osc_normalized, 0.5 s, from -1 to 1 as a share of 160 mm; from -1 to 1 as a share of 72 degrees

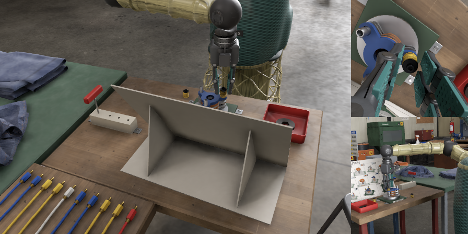R 723 81 117, 0 0 -100, -29 96 0, 26. Camera 1534 289 658, -71 -34 -62, -38 92 -7

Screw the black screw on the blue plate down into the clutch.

[0.000, 0.000, -0.004, 0.002, 0.001, 0.258, 0.54]
